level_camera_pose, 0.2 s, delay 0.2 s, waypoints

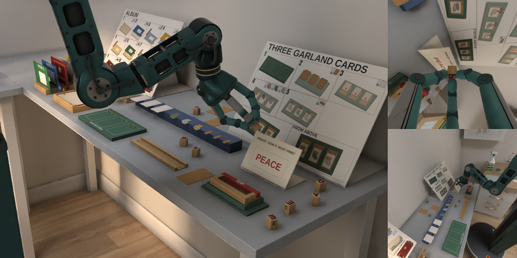R 141 418 1065, 70 71 -7, 65 -68 -33, 12, tips 0 -19 152, 15 9 151, -6 4 147. Base. Camera 1406, 0 38 92, 100 0 0
R535604516570571493565432467012t500500500i500500500m500500500 B500500500

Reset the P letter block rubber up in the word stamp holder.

R533609504547583470530453417000t500510496i489491494m502499499
